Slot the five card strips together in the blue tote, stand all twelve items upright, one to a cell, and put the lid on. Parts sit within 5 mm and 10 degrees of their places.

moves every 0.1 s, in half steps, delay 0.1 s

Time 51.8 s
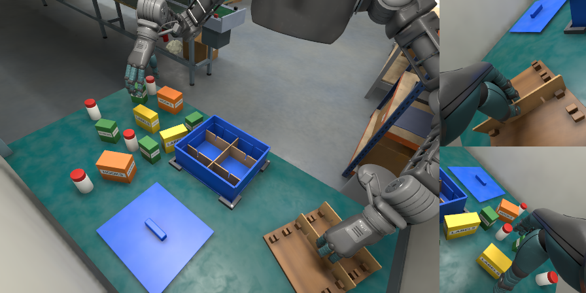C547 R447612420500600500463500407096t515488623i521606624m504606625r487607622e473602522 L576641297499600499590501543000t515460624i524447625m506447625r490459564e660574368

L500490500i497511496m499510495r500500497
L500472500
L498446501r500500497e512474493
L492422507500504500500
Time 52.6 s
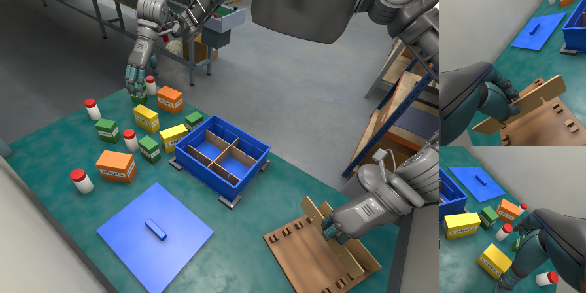C547 R447612420500600500463500407096t515488623i521606624m504606625r487607622e473602522 L569619306500600499595501531000t515460624i524448625m506447625r490459557e663567367

L437488578501534502500
L435496579501534502500
L438500580500534500500e471510489
L438502580500534500500
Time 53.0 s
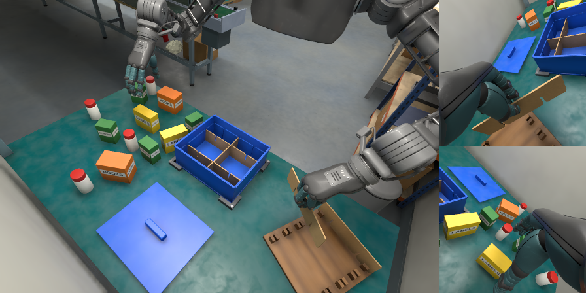C547 R447612420500600500463500407096t515488623i521606624m504606625r487607622e473601522 L555618323499600499600501506000t515460624i524448625m506447625r490458556e658569365

L437500578500534500500
L436500581502534499500
L436498581503534501500
L437500578501534502500
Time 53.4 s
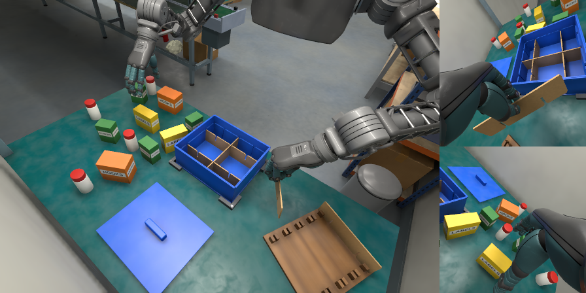C547 R447612420500600500463500407096t515488623i521606624m504606625r487607622e473601522 L541618341499600500598501480000t516460624i524447626m506447625r490458556e649573363

L439500577500534500500
L439500577500532500500
L446500566500528500500e447508492
L461498548500522500500
